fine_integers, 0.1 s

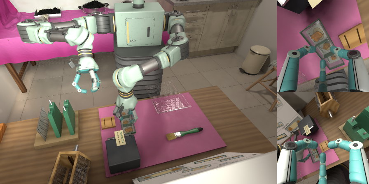R 498 -263 199, 67 7 -74, -62 -51 -60, 31, tips 0 -23 133, 20 12 133, -20 12 132. L 534 -110 56, 1 1 -100, 9 -100 -1, 44, tips 0 31 146, 26 -15 146, -26 -15 146. Base. Camera 1051 -126 688, -73 9 -67, 12 99 1
49838,-26261,19917,-22781,12595,-8191,3069,0,-2327,13287,2038,1164,13257,-2011,1175,13238,53351,-11008,5602,-31244,-1404,-149,4445,0,3119,14615,2579,-1497,14600,-2565,-1488,14595,0,0,0

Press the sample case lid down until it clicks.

49856,-26238,19914,-22783,12596,-8187,3095,0,-2320,13287,2082,1181,13275,-2016,1188,13231,53334,-10999,4717,-31244,-1402,-140,4440,0,3133,14708,2691,-1531,14688,-2675,-1564,14683,1,7,0
